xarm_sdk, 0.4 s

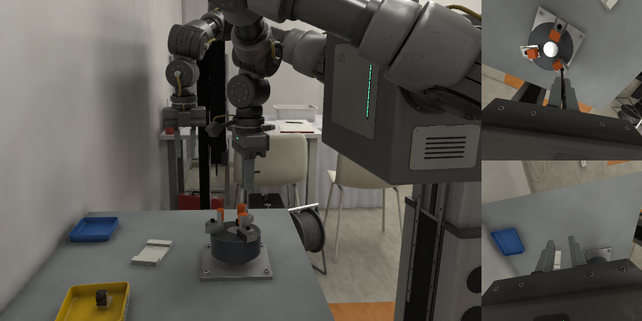R 460 -310 202, 0 0 -100, -100 3 0, 26. L 324 -102 174, 1 0 -100, 14 -99 0, 4. Base. Camera 460 784 457, -13 -96 -25, -99 13 0
right.set_servo_cartesian([460.1, -310.4, 202.2, 179.8, -0.2, -92.0])
right.set_gripper_position(203)
left.set_servo_cartesian([324.2, -101.5, 173.5, 179.8, -0.4, 8.0])
left.set_gripper_position(34)
base.move(0.0, 0.0, 0.0)

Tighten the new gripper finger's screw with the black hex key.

right.set_servo_cartesian([460.3, -310.5, 202.0, 179.8, -0.2, -92.0])
left.set_servo_cartesian([325.3, -103.4, 179.5, 179.9, -0.3, 34.5])
left.set_gripper_position(0)
base.move(-0.1, 0.0, 0.0)
